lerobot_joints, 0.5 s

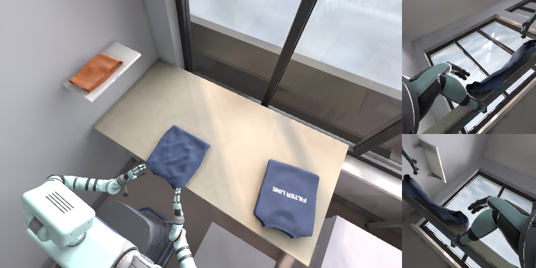R joints 5 51 -52 114 -99 -53 154, 386 -141 4, 82 44 -38, 33 17 93, 75, tips 13 -4 105, 18 83 105, 3 83 105. L joints 9 48 -56 114 -95 -54 148, 391 115 4, 82 -44 -38, -33 17 -93, 74, tips 13 4 105, 18 -83 105, 3 -82 106. Torso joints 204. Base. Camera 291 -391 1151, 37 26 -89, 52 -85 -3
{"right_j1.pos": 4.6, "right_j2.pos": 50.5, "right_j3.pos": -52.4, "right_j4.pos": 114.5, "right_j5.pos": -99.5, "right_j6.pos": -53.0, "right_j7.pos": 153.7, "right_grip.pos": 92, "right_thumb_x.pos": 12.7, "right_thumb_y.pos": -4.3, "right_thumb_z.pos": 104.6, "right_index_x.pos": 18.2, "right_index_y.pos": 83.0, "right_index_z.pos": 105.2, "right_middle_x.pos": 3.5, "right_middle_y.pos": 82.6, "right_middle_z.pos": 105.1, "left_j1.pos": 8.6, "left_j2.pos": 47.9, "left_j3.pos": -56.4, "left_j4.pos": 113.9, "left_j5.pos": -95.1, "left_j6.pos": -53.7, "left_j7.pos": 148.5, "left_grip.pos": 92, "left_thumb_x.pos": 12.6, "left_thumb_y.pos": 4.0, "left_thumb_z.pos": 104.9, "left_index_x.pos": 17.7, "left_index_y.pos": -82.8, "left_index_z.pos": 105.2, "left_middle_x.pos": 3.3, "left_middle_y.pos": -82.4, "left_middle_z.pos": 105.6, "t1.pos": 203.9, "forward.pos": 0.0, "left.pos": 0.0, "turn_left.pos": 0.0}

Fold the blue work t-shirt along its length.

{"right_j1.pos": 9.0, "right_j2.pos": 47.0, "right_j3.pos": -51.6, "right_j4.pos": 111.2, "right_j5.pos": -97.4, "right_j6.pos": -49.5, "right_j7.pos": 150.8, "right_grip.pos": 92, "right_thumb_x.pos": 12.7, "right_thumb_y.pos": -4.3, "right_thumb_z.pos": 104.6, "right_index_x.pos": 18.2, "right_index_y.pos": 82.9, "right_index_z.pos": 105.3, "right_middle_x.pos": 3.5, "right_middle_y.pos": 82.8, "right_middle_z.pos": 105.1, "left_j1.pos": 13.0, "left_j2.pos": 44.9, "left_j3.pos": -55.4, "left_j4.pos": 110.1, "left_j5.pos": -93.4, "left_j6.pos": -50.7, "left_j7.pos": 147.5, "left_grip.pos": 92, "left_thumb_x.pos": 12.6, "left_thumb_y.pos": 3.9, "left_thumb_z.pos": 104.9, "left_index_x.pos": 17.7, "left_index_y.pos": -82.8, "left_index_z.pos": 105.2, "left_middle_x.pos": 3.3, "left_middle_y.pos": -82.6, "left_middle_z.pos": 105.5, "t1.pos": 203.9, "forward.pos": -0.1, "left.pos": 0.0, "turn_left.pos": 0.0}
